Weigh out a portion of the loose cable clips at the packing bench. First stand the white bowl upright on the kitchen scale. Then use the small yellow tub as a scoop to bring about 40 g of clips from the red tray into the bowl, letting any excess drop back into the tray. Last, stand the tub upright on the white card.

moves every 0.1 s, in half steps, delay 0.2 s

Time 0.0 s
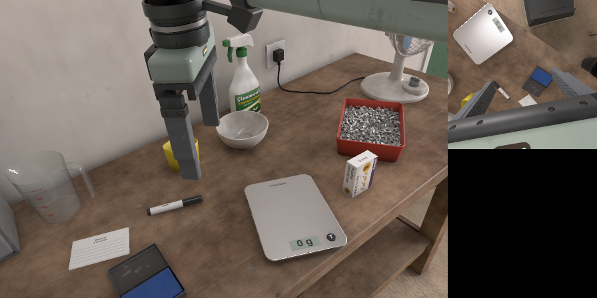C538 R487571339500600499482499402110e503504320

hold
R500502500
R500510500e500510500
R500520500e500520500
R500530500e500530500
R500540500e500538500
R500550500e500544500
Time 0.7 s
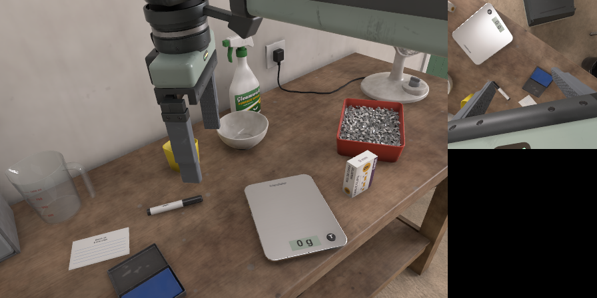C538 R487574339500600499482499402110e503508320

R500556500e500546500
R500558500e500546500
R500558500e500546500
R500560500e500546500
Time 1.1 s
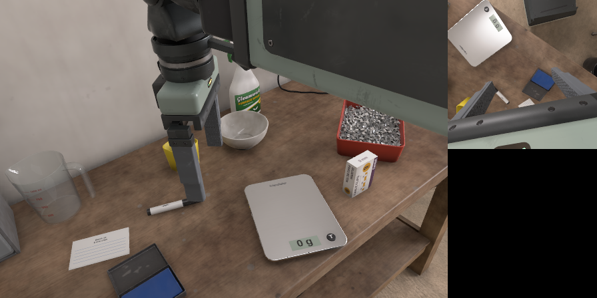C538 R487583339500600499482499402110e503516320

R500560500e500546500
R500558500e500546500
R500558500e500546500
R500558500e500546500
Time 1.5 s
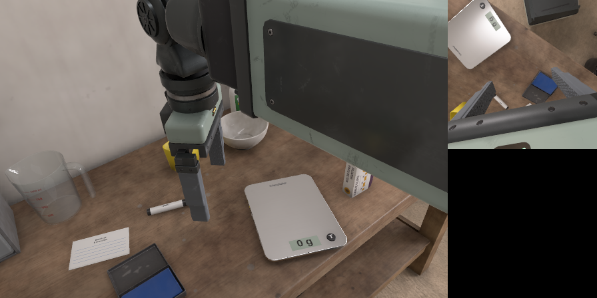C538 R487594339500600499482499402110e503528320

R500558500e500546500
R500560500e500546500
R500560500e500546500
R500558500e500546500
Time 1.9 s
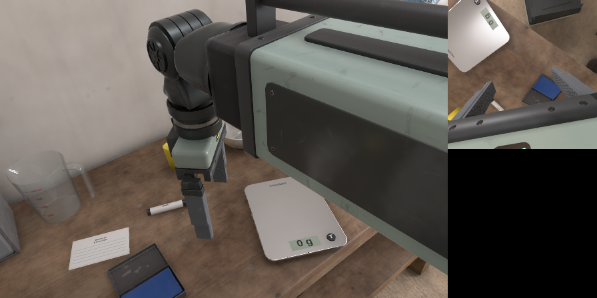C538 R487604339500600499482499402110e503538320

R500558500e500546500
R500560500e500546500
R500558500e500546500
R500560500e500546500
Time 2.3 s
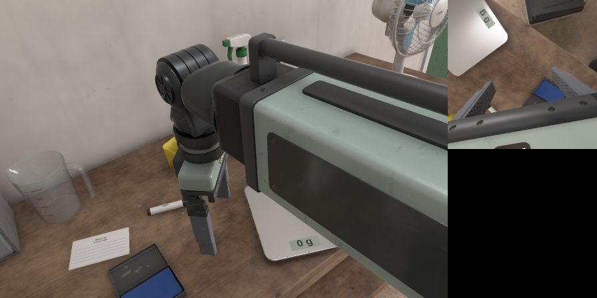C538 R487613339500600499482499402110e503546320

R500558500e500546500
R500556500e500546500
R500552500e500546500
R500542500e500542500
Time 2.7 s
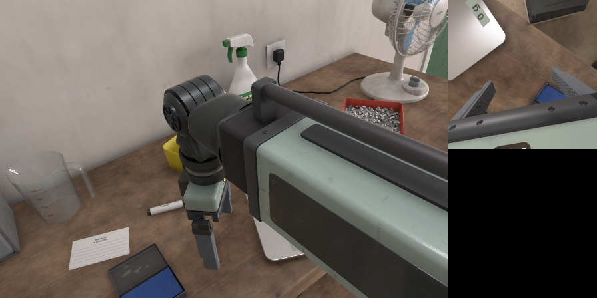C538 R487624339500600499482499402110e503558320

R500528500e500528500
hold
hold
hold
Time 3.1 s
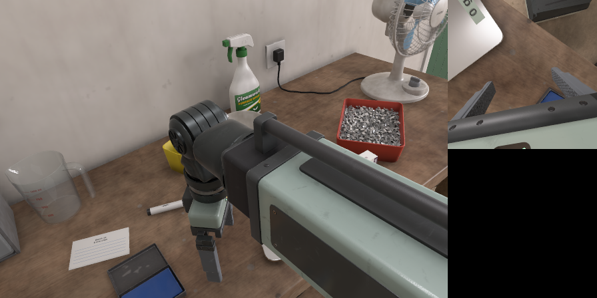C538 R487631339500600499482499402110e503564320

R500500500
hold
R500500500500500500497
R497500519502504499500
R492500548506508498490
R487500582508512498500
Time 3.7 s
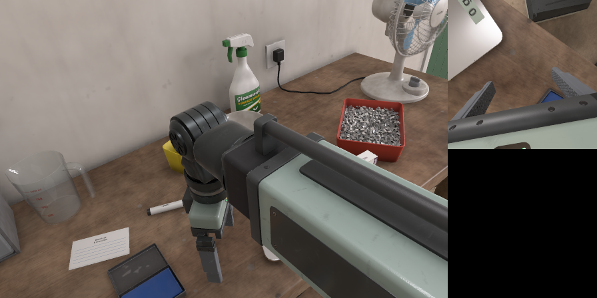C538 R487631339500600499482499402110e503564320

R486500608512516497483
R487498626514520496500
R489496636515522496494
R495496636515522496500
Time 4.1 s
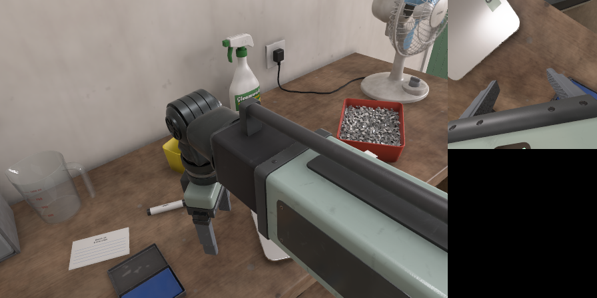C538 R485631354502600504474505404093e499564332

R500494637517522495493
R506492637517522493500
R511490638517522493493
R516490636514522492500
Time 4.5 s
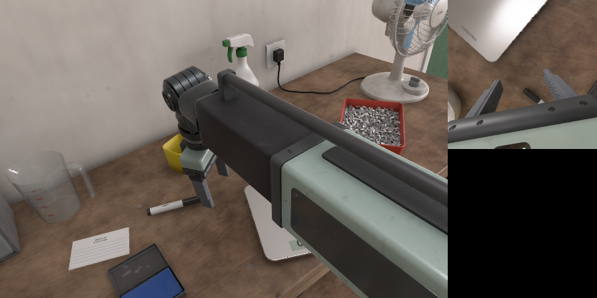C538 R483630386508599515457517411080e492564358

R521490631514522492495
R524490618514520492500
R523490601512518492500
R520492580511514495500
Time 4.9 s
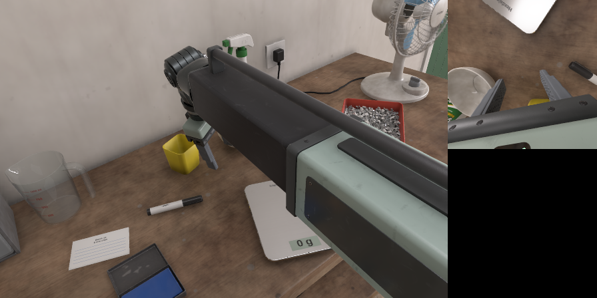C538 R487629413516596522445527421068e489564380

R513494556507508496500
R508496531505504496500
R503496512502502499497
R501498502502500499497
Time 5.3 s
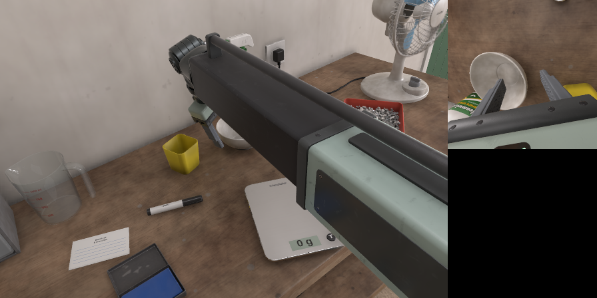C538 R490628428521594525440533427068e488564389

R500498500502500499497
R500500500
hold
hold
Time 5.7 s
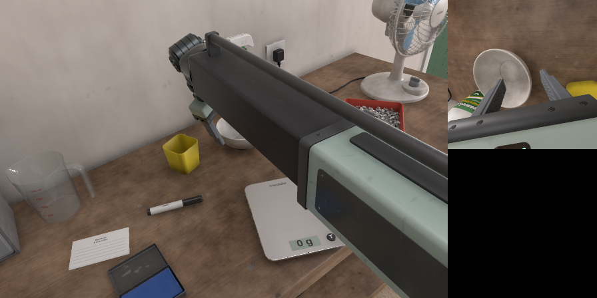C538 R491627429522594527440535428068e488564390

hold
R496500507
R492500515
R491500513
hold
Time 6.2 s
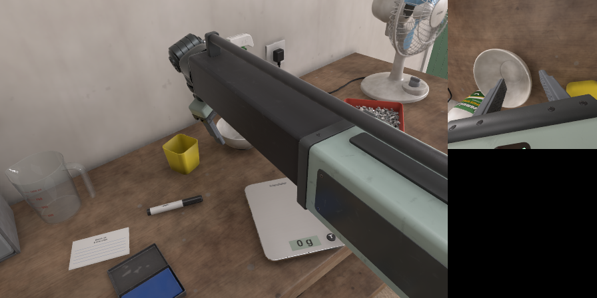C538 R490627430522594527439535428065e487564391

hold
hold
hold
R500510500e501510502
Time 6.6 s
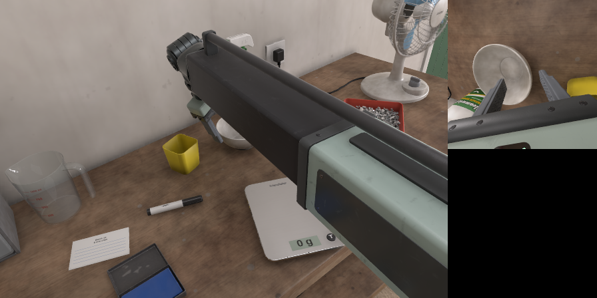C538 R489627431522594527439535428065e487564392

R500526500e501526502
R500544500e501540504
R500550500e504546505
R500548500e501548502
R500538500e500538500
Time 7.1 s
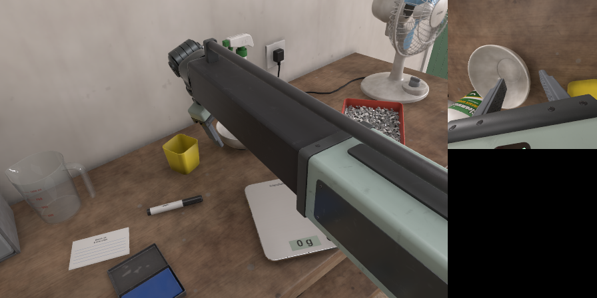C538 R489632431522594526439534428065e487569392

R500520500
hold
hold
R500498500
